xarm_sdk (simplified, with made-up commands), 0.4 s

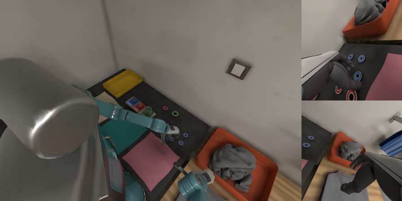R 470 -170 177, 0 0 -100, 100 0 0, 60, tips 15 9 124, 21 84 125, 4 84 125. L 494 119 37, 0 0 -100, -100 0 0, 46, tips 15 -17 124, 21 -77 126, 4 -77 125. Base. Camera 205 -214 903, 24 60 -76, 93 -36 1
right.set_servo_cartesian([469.9, -169.9, 177.3, 180.0, 0.0, 90.0])
right.set_gripper_position(530)
right.move_thumb(15.1, 9.3, 124.4)
right.move_index(21.1, 84.1, 125.4)
right.move_middle(4.2, 84.1, 125.1)
left.set_servo_cartesian([493.8, 118.7, 37.3, -179.9, 0.0, -90.1])
left.set_gripper_position(404)
left.move_thumb(15.2, -16.7, 124.3)
left.move_index(21.2, -77.4, 125.7)
left.move_middle(3.9, -77.1, 125.3)
base.move(0.0, 0.0, 0.0)

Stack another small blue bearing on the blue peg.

right.set_servo_cartesian([469.9, -169.9, 177.2, 180.0, 0.0, 90.0])
right.move_thumb(14.8, 8.8, 124.2)
right.move_index(21.0, 83.8, 125.2)
right.move_middle(4.2, 83.9, 125.1)
left.set_servo_cartesian([494.9, 117.8, 20.5, -179.9, 0.0, -90.1])
left.set_gripper_position(405)
left.move_thumb(15.3, -16.9, 124.3)
left.move_index(21.2, -77.0, 125.7)
left.move_middle(3.9, -76.7, 125.2)
base.move(0.0, 0.1, 0.0)
